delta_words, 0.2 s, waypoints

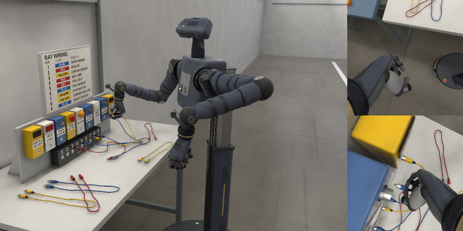R -385 662 2091, -46 79 -40, 32 57 76, 0, tips 16 38 105, 18 61 106, 7 45 62, -10 43 56, -22 42 51. L 54 593 1281, 39 84 37, 75 -53 40, 11, tips 17 -29 107, 18 -65 107, 7 -44 74, -10 -41 66, -21 -39 59. Base. Camera 803, 1 29 96, 100 -2 0

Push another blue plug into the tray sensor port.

R left 6 up 1 tipaway 0 close 1t502516490i504484489m500499501r500500500l500500500 L right 0 close 1t499499499i500499499m500500500r500500500l500500500 B500500500
